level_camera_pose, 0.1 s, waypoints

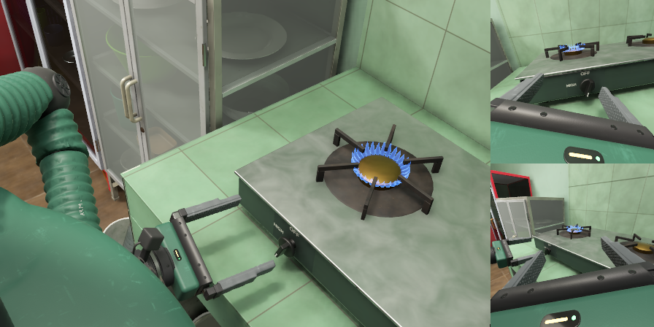R 149 582 294, 19 7 98, 96 -22 -17, 110. L 21 693 581, 86 9 50, 45 33 -83, 110. Camera 1525, 1 68 73, 100 -2 0
R537646324519507598596478483110 L505673395586509550545533417110

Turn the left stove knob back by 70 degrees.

R537645323519507598596478483110 L515679392585510552546534418110
